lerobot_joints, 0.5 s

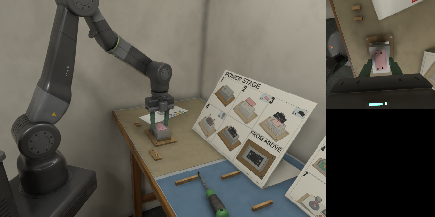R joints 32 32 94 0 54 -74, 403 -296 60, 0 0 -100, 66 -75 0, 48. Torso joints 364. Camera -439 -569 518, 88 27 -40, 30 -95 1
{"j1.pos": 32.5, "j2.pos": 31.6, "j3.pos": 94.0, "j4.pos": 0.0, "j5.pos": 54.2, "j6.pos": -73.6, "grip.pos": 44, "t1.pos": 363.6}

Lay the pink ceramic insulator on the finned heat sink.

{"j1.pos": 32.2, "j2.pos": 32.0, "j3.pos": 87.6, "j4.pos": 0.4, "j5.pos": 59.9, "j6.pos": -70.0, "grip.pos": 57, "t1.pos": 363.5}
